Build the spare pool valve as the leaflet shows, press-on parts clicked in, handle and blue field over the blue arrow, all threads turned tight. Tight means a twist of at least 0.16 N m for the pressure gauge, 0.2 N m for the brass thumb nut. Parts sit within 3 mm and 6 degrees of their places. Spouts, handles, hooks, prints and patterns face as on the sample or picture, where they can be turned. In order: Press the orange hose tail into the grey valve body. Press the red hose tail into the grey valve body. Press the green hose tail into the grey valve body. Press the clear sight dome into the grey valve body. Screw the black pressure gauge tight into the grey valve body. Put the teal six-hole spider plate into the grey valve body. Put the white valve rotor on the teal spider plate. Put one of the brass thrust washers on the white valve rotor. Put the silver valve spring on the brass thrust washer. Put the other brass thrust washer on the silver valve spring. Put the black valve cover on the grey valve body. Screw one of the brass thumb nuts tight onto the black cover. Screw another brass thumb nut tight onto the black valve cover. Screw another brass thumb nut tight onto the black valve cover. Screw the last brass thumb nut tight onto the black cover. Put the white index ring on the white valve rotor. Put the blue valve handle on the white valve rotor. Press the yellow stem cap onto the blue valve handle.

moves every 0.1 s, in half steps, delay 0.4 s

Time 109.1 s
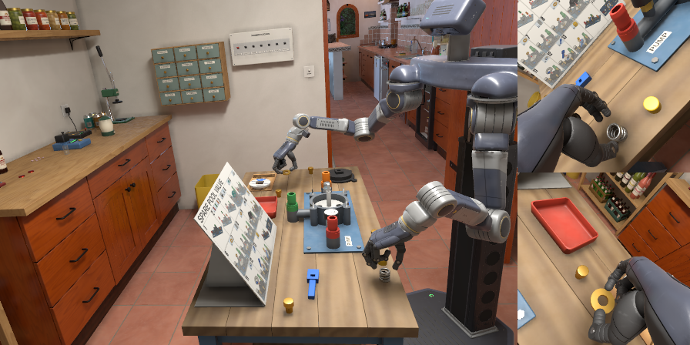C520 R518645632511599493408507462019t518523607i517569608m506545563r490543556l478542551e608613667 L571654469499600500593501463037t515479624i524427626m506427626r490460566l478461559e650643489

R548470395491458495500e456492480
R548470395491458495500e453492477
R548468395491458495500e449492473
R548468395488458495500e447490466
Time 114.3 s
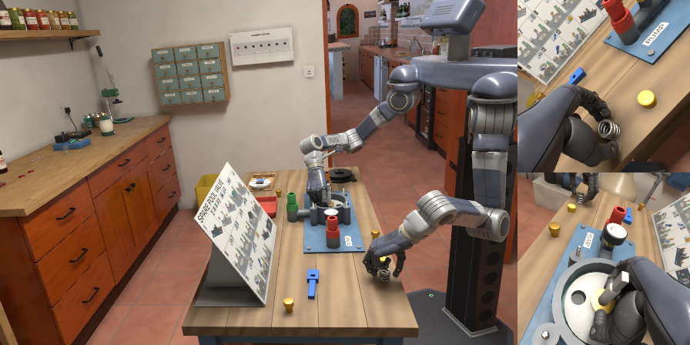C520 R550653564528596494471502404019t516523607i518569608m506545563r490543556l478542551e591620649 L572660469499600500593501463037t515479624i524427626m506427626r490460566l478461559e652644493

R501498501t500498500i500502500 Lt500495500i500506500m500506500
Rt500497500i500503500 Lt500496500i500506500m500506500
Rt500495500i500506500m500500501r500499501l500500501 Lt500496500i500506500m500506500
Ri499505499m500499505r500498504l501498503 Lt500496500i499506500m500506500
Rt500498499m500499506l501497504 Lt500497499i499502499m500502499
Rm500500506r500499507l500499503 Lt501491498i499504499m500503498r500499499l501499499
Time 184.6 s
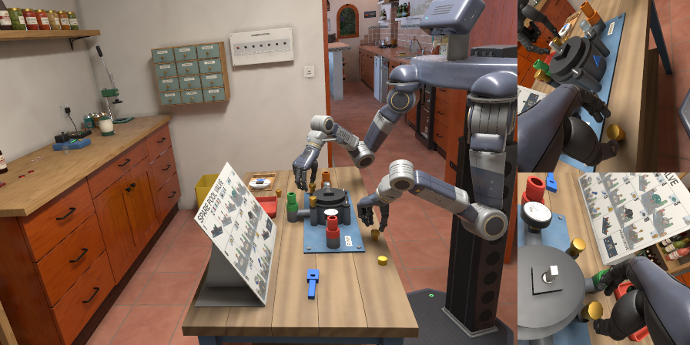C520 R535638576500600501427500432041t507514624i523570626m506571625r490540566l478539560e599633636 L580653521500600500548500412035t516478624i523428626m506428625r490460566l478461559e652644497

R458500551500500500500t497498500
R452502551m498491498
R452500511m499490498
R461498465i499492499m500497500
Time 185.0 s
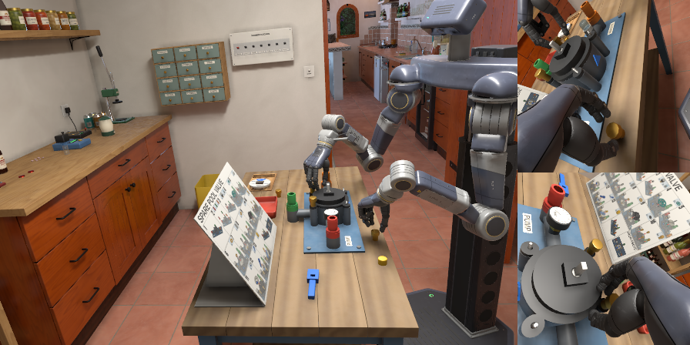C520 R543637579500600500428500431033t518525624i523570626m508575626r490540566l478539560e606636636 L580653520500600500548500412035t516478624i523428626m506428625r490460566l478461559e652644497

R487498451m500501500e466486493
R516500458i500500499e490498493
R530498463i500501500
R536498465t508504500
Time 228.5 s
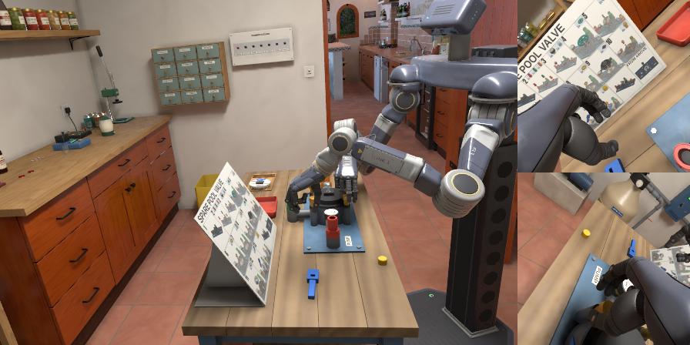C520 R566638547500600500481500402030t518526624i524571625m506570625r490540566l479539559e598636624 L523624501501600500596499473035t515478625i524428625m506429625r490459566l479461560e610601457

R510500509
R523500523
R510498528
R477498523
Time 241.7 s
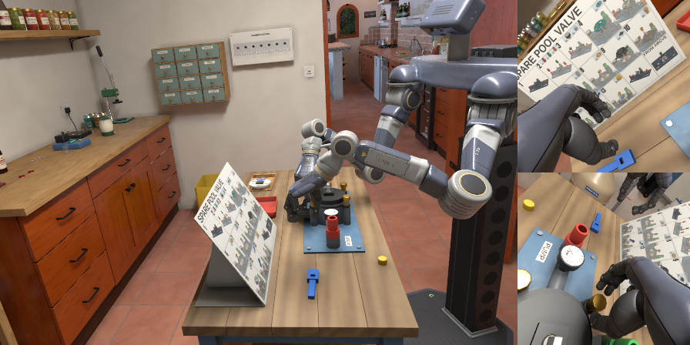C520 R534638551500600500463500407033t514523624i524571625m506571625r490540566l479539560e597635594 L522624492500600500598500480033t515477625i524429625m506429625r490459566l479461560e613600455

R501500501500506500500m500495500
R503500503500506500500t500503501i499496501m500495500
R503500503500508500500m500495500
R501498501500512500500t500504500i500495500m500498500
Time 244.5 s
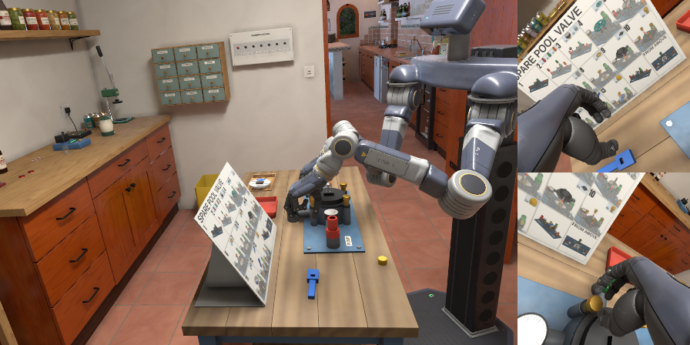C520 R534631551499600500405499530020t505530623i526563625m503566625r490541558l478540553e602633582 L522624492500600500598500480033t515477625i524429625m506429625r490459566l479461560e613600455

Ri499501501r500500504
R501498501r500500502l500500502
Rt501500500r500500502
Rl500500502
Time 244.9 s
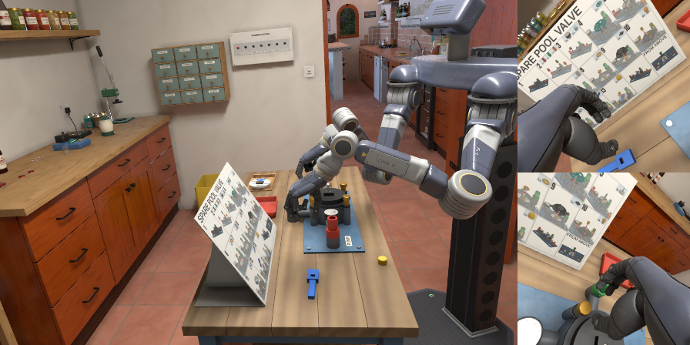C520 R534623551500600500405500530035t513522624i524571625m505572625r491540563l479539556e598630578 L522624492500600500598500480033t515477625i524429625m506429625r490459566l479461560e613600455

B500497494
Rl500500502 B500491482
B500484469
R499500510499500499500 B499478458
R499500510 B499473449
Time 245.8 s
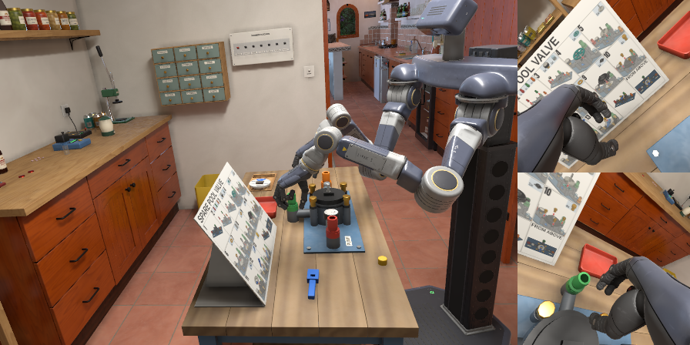C520 R532623577500600500409500542035t515522624i524572626m506572625r491540566l478539560e599629596 L512624520500600500595500468033t515477625i524429625m506429625r490459566l479461560e598600471

B498462425
B498462426
B498464429
B498467435
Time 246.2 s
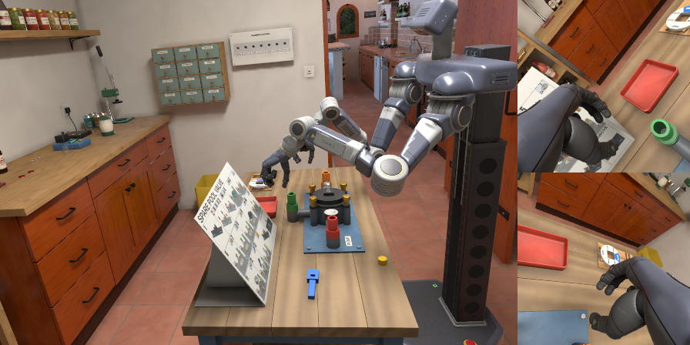C520 R536623621500600500420500561035t515522624i524572626m506572625r491540566l478539560e605629625 L504624569500600500586500448033t515477625i524429625m506429625r490459566l479461560e577600504

B498471443
B499475452
B499481462
B500487474
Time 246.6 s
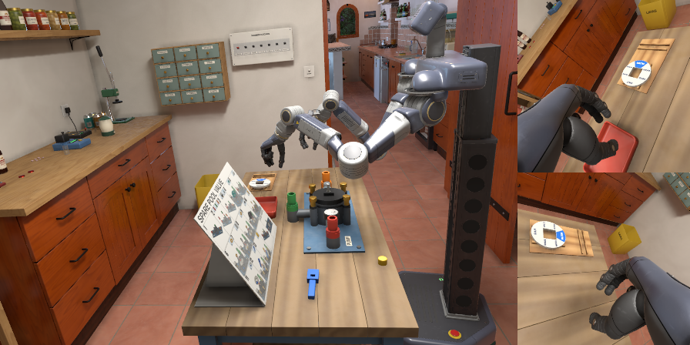C520 R549623664500600500435500576035t515522624i524572626m506572625r491540566l478539560e617629652 L507624620500600500572500431033t515477625i524429625m506429625r490459566l479461560e564600539

B500493486
hold
hold
hold
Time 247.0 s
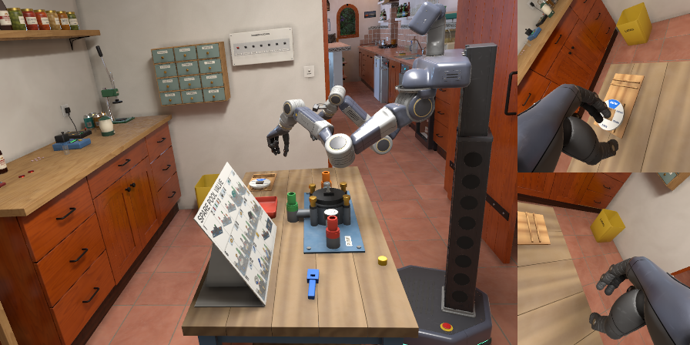C520 R561623686500600499445500584035t515522624i524572626m506572625r491540566l478539560e627629665 L513624648500600499564500423033t515477625i524429625m506429625r490459566l479461560e560600560

hold
hold
L489512506500498500500t500504500i500496500m500497500
L472528510500492500500t500512500i500488500m500488500
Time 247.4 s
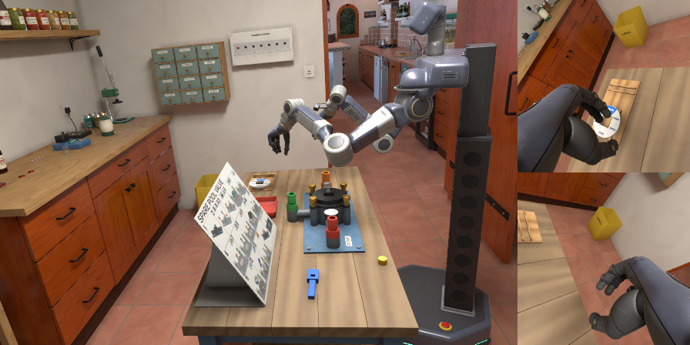C520 R561623686500600500446500584035t515522624i524572626m506572625r491540566l478539560e627629666 L513624648500600500563500422033t515477625i524429625m506429625r490459566l479461560e560600562

L455546514500484500500t500520500i500480500m500481500
L442560520500476500500t500525500i500476500m500475500
L433570524499470501500t500524498i500479500m500476500
L431572524500468503500
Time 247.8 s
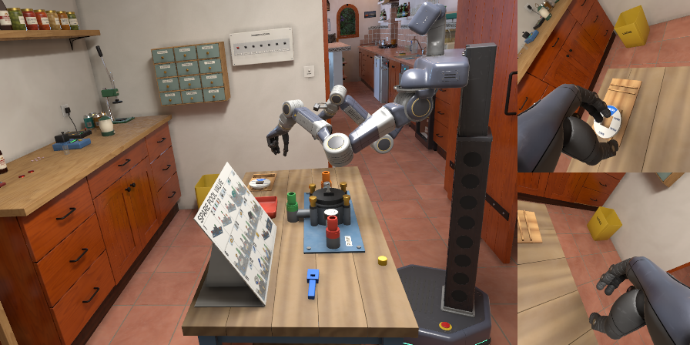C520 R561623686500600500446500584035t515522624i524572626m506572625r491540566l478539560e627629666 L510627649500600500565500424041t515481625i524425626m506425626r490459566l479461560e560601563

L435570522500470503500i500492498
L443566519500472503500t500503499e498492562
L458554514501482501500e500490551
L476538508501492501500
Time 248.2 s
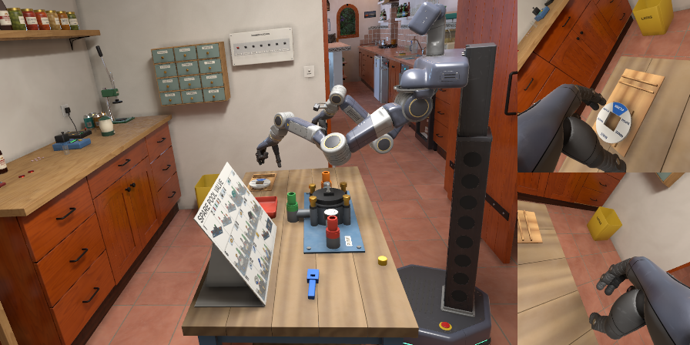C520 R561623686500600500446500584035t515522624i524572626m506572625r491540566l478539560e627629666 L495642654500600500579499439096t515509624i524398625m506396626r490459566l479461560e560603574

L492518503
L500504500
hold
hold
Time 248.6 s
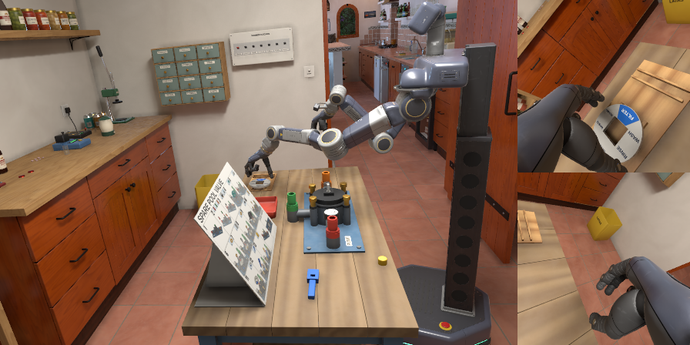C520 R561623686500600500446500584035t515522624i524572626m506572625r491540566l478539560e628629666 L486654657501600500587499451096t515512623i524394624m506394626r490459566l479461560e560601584

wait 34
L503502500
L501510499
L501520499500498500500
L501522499
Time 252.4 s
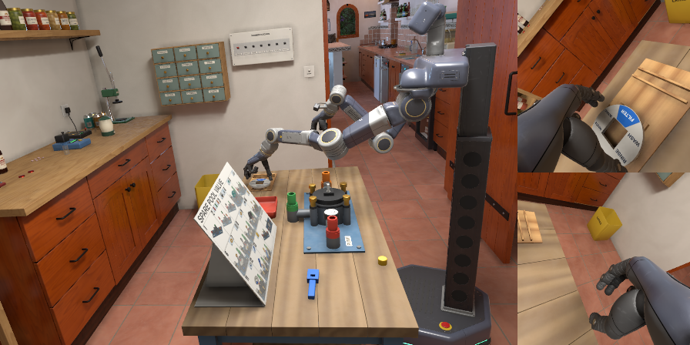C520 R561623686500600500446500584035t515522624i524572626m506572625r491540566l478539560e628629666 L485655657500600500587500451096t515512623i524394624m506394626r490459566l479461560e560602584

L504520498
L504512498
hold
hold
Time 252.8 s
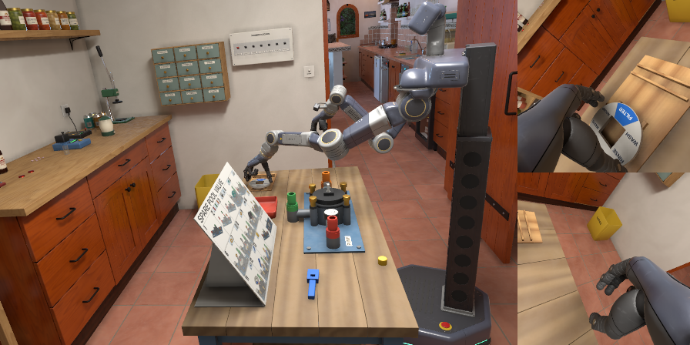C520 R561623686500600500446500584035t515522624i524572626m506572625r491540566l478539560e628629666 L485659657500600500587500452096t515512623i524394624m506394626r490459566l479461560e561603586

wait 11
Lt500490502i500510502m500505500
hold
Lt500491501
Lt500498501i500501501m500504500
Lt500492502i499505501m500502500
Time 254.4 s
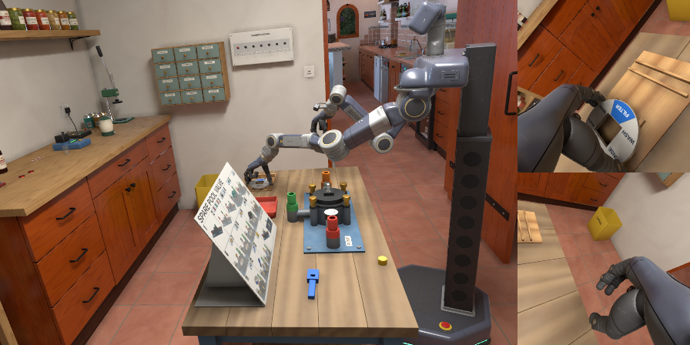C520 R561623686500600500446500584035t515522624i524572626m506572625r491540566l478539560e628629666 L485661657500600500588500452096t515512623i524394624m506394626r490459566l479461560e561603586

Lt501484503i499509502m500505500r500500497l500500498
Lt501477503i499512502m500508501
Lr500500497l501500497
Lr500500497
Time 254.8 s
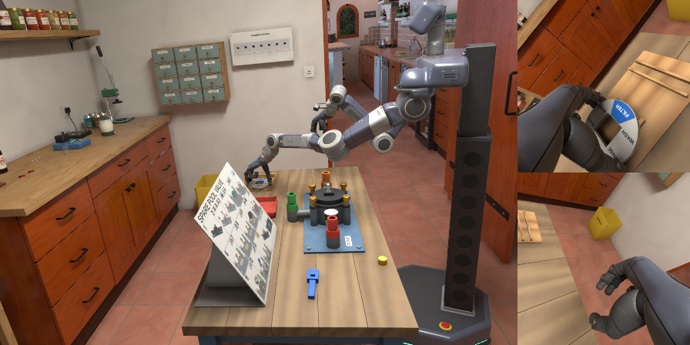C520 R561623686500600500446500584035t515522624i524572626m506572625r491540566l478539560e628629666 L485661657500600500588500452095t515509624i524398625m506398625r490459566l479461560e561603586

Li499512502l501499498
Lm500508500r500500497l500500498
hold
Lr500500497l500500498
L503488500
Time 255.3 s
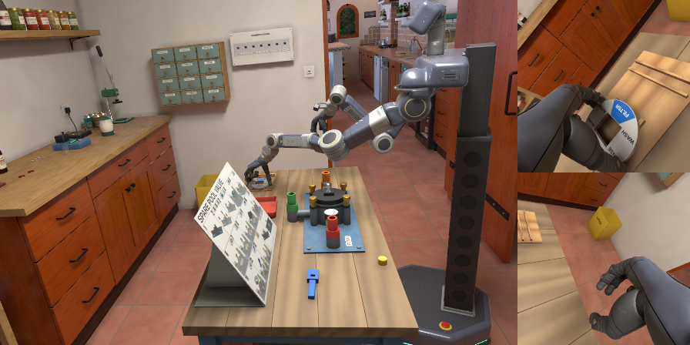C520 R561623686500600500446500584035t515522624i524572626m506572625r491540566l478539560e628629666 L485661657500600500588500452093t515507624i524399625m506399626r490459561l479460556e561603586

L503466500r500499497l500499498
L509444490500504500500
L526432465500512500500
L543436439500522500500r499499499l500499498e501510412
L558450417500536500500e513518396
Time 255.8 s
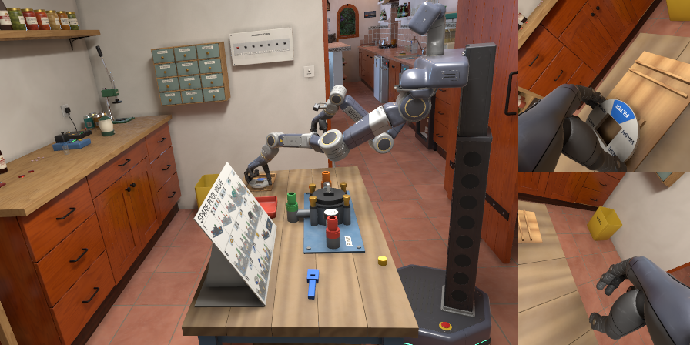C520 R561623686500600500446500584035t515522624i524572626m506572625r491540566l478539560e628629666 L485658657500600500587500452093t515507624i524399625m506399626r490459558l479460553e561603585

L566462408500544500500e525524394
L568468405499548499500e533522403
L568470405500548497500e536518414
L568468405500548497500e540512423
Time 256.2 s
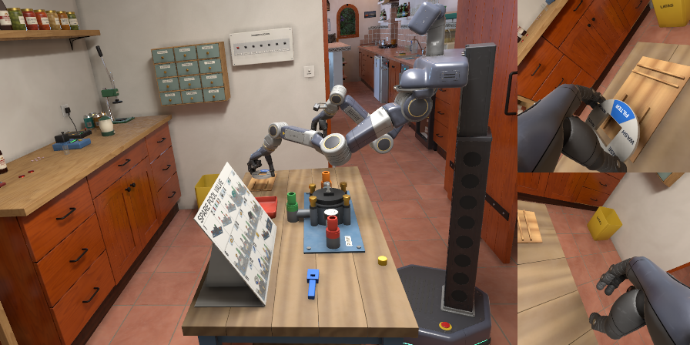C520 R561623686500600500446500584035t515522624i524572626m506572625r491540566l478539560e627629666 L493645645499600500578501438093t515507624i524399625m506399626r490458556l478459551e561605567

L570468407499550499500e540508431
L570468407499550499500e539502438
L568468405500548497500e538500443
L568466405500548497500e535496448
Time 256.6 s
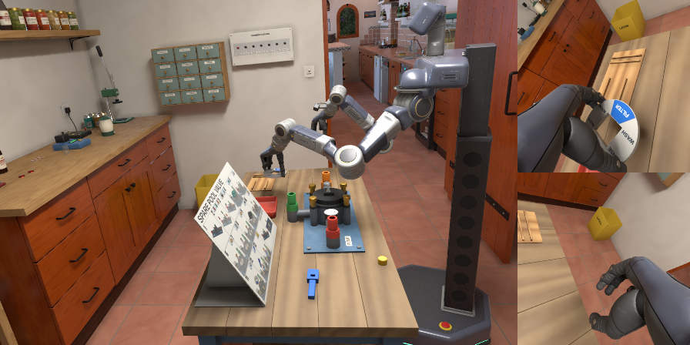C520 R561623686500600500446500584035t515522624i524572626m506572625r491540566l478539560e627629666 L507638624499600500552500415093t515507624i524399625m506399626r490458556l478459551e570609547

L567466407500548497500e533492454
L567468407499550499500e533490457
L568468405499550499500e530486460
L568466405500548497500e533468449
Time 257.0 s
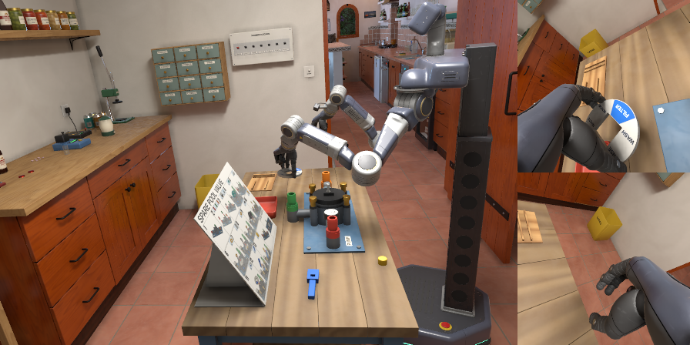C520 R561623686500600500446500584035t515522624i524572626m506572625r491540566l478539560e627629666 L522631603499600500518500402093t515507624i524399625m506399626r490458556l478459551e579610533

L567468407500546497500e539438430
L568472405499546499500e547418424
L560494417500538500500e553422435
L542536444501522499500e546458461
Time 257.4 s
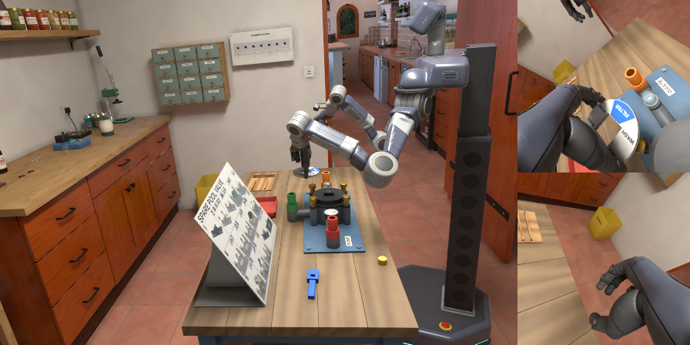C520 R561623686500600500446500584035t515522624i524572626m506572625r491540566l478539560e627629666 L536624582499600500482500402093t515507624i524399625m506399626r490458556l478459551e587606523

L524562468500510497500t500479502r500499499e532500485
L511560488e516520501
L503540500
L501518501
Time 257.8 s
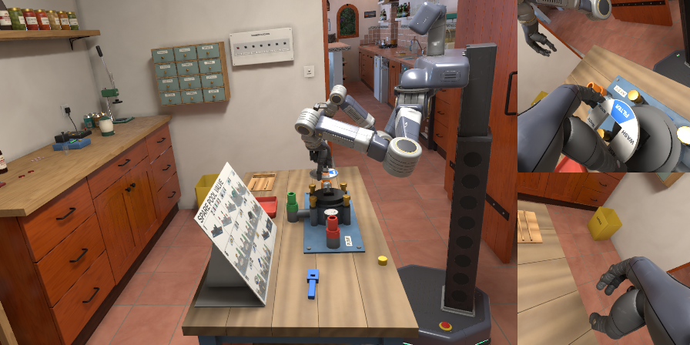C520 R561623686500600500446500584035t515522624i524572626m506572625r491540566l478539560e627629666 L548625565499600500457499410093t515507624i524399625m506399626r490458556l478459551e599593510

L503502500
hold
hold
L506500503
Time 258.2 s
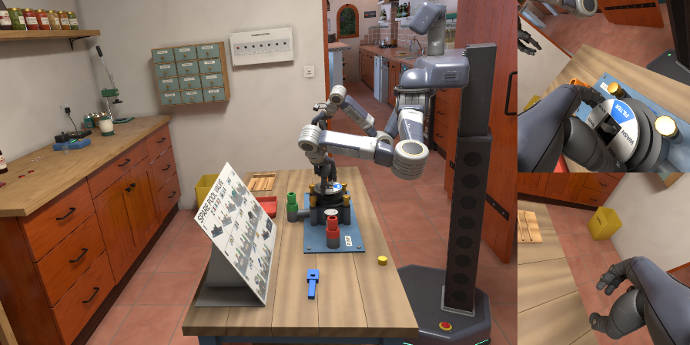C520 R561623686500600500446500584035t515522624i524572626m506572625r491540566l478539560e627629666 L549634564500600500455500411093t514507624i524399625m506399625r490457556l478459551e601596510

L507504504
L506510503
L504514501
L501516501
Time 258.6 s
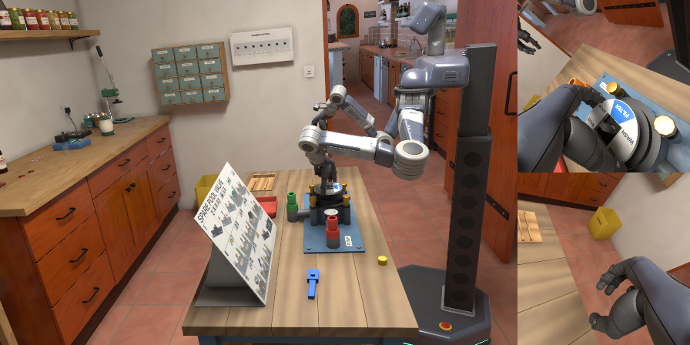C520 R561623686500600500446500584035t515522624i524572626m506572625r491540566l478539560e627629666 L550634564500600500455500411093t514507624i524399625m506399625r490457556l478459551e602597510

L501514501
hold
L503500500
hold
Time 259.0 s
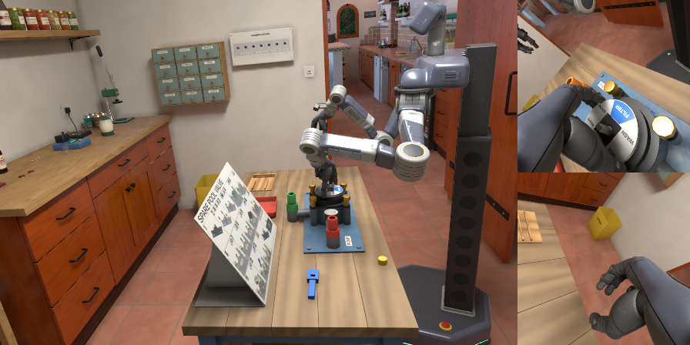C520 R561623686500600500446500584035t515522624i524572626m506572625r491540566l478539560e627629666 L550638564500600500455500411093t514507624i524399625m506399625r490457556l478459551e602598510

hold
Lt501485503i499509502m501506501
Lt500495501i500503501m500502500
Lt500501500i500499500m500499500
Lt500502500i500498500m500498500
Lt500503500i500497500m500497500
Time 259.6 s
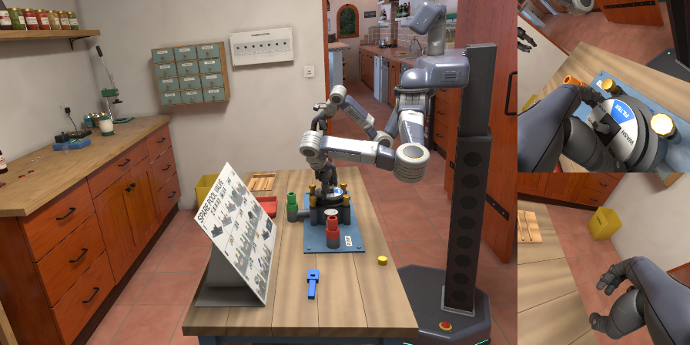C520 R561623686500600500446500584035t515522624i524572626m506572625r491540566l478539560e627629666 L550639564500600500455500411093t514507624i524399625m506399625r490457556l478459551e603599510

Lt500503499i500496499m500497500
Lt501503499m500497500r500502504l500501504
Lt501501500r500501503l500501503
Li499499500r500502507l501502506
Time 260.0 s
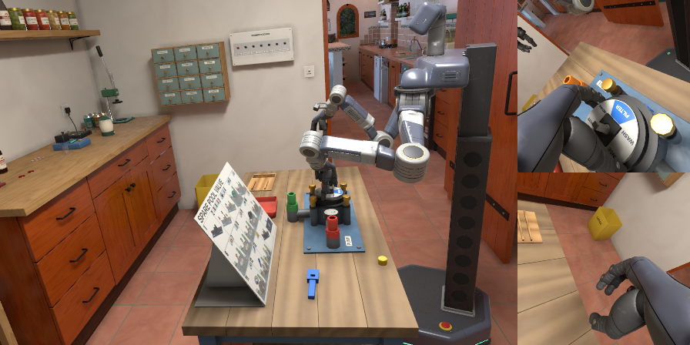C520 R561623686500600500446500584035t515522624i524572626m506572625r491540566l478539560e627629666 L550639564500600500455500411096t514510624i524397625m506397625r490457556l478459551e603599510

Lr500501504l501501503
hold
Lr500500502l500500502
L504492501r500500502
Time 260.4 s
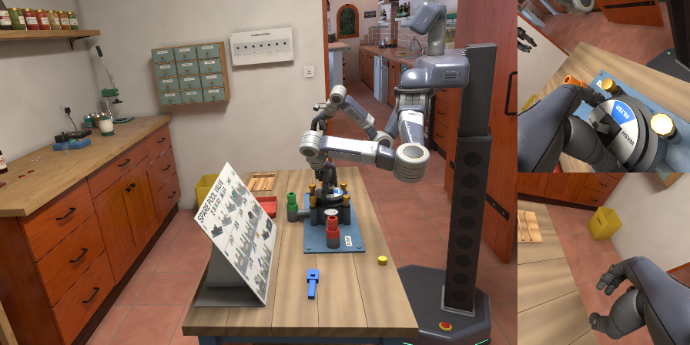C520 R561623686500600500446500584035t515522624i524572626m506572625r491540566l478539560e627629666 L550639564500600500455500411096t515512623i524395624m506394626r490459559l478460554e603599510

L504472501r500500502
L500452497501498501500r500500502l500500502e493476493
L493436478501492501500r500500502e498464487
L487430451500484500500l501500501e506462484
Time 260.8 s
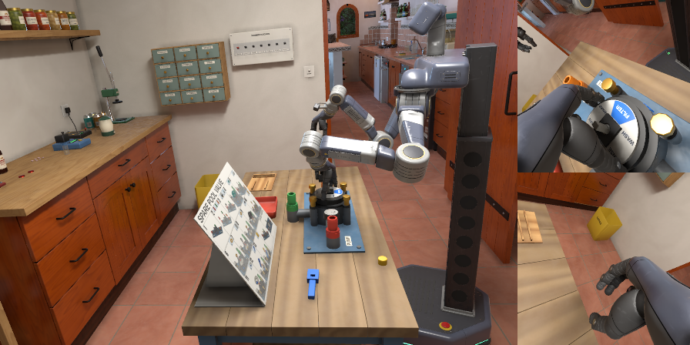C520 R561623686500600500446500584035t515522624i524572626m506572625r491540566l478539560e627629666 L550638564500600500455500411096t515512623i523394624m506394626r490460564l478461558e603599510

L478454416500468500500e523474483
L470482393500452500500e537484482
L466496381500442500500e537490485
L465498380500440500500e531492490
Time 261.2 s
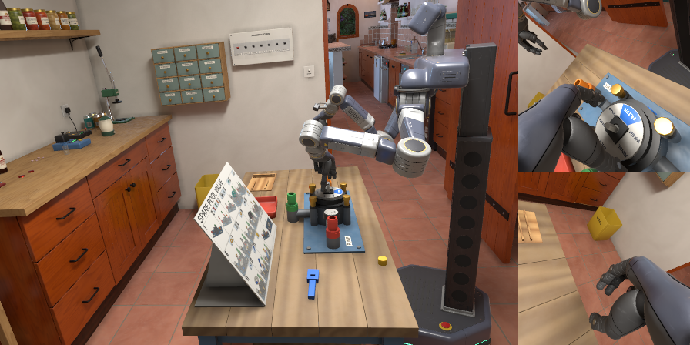C520 R561623686500600500446500584035t515522624i524572626m506572625r491540566l478539560e627629666 L548626559499600500461500408096t515512623i523394624m506394626r490460566l478461559e603592508

L464498382499440501500e524488492
L465498383497440500500e514488494
L465500383497440500500e507486495
L464500382499438501500e500486497
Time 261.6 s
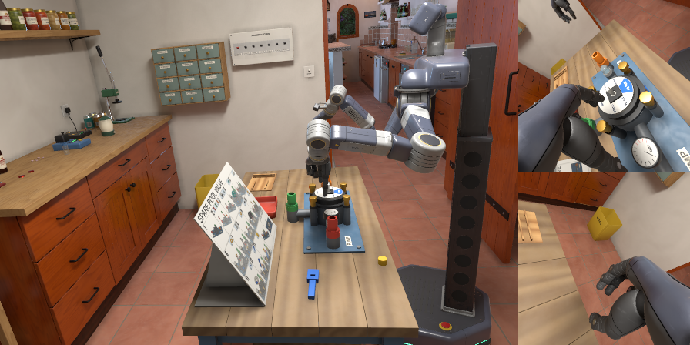C520 R561623686500600500446500584035t515522624i524572626m506572625r491540566l478539560e627629666 L541623533500600501501501400096t515512623i523394624m506394626r490460566l479461559e611590505

L465498380499438501500e491482498
L464500382499440501500e483478501
L464510384499440501500
L467526393499440501500
